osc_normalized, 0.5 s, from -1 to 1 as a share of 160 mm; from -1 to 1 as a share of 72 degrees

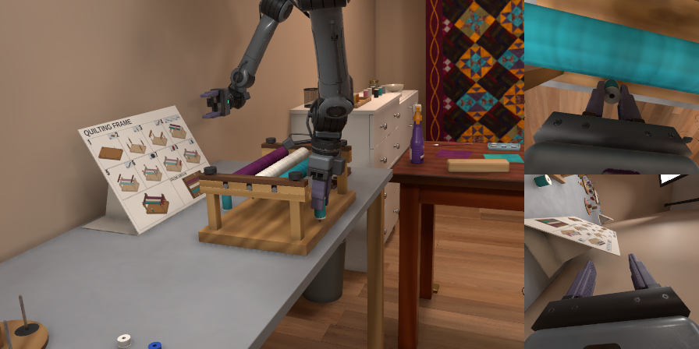R 309 -385 1045, 51 86 0, 0 1 100, 60. L 59 227 877, 12 -7 -99, -51 -86 0, 26. Base. Camera 293 1357 1262, -9 -96 -26, -99 11 -6

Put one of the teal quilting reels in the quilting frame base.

[0.000, 0.000, 0.000, 0.000, 0.000, 0.000, -0.27, -0.001, -0.001, -0.067, 0.000, 0.000, 0.000, 0.97, 0.000, 0.000, 0.000]
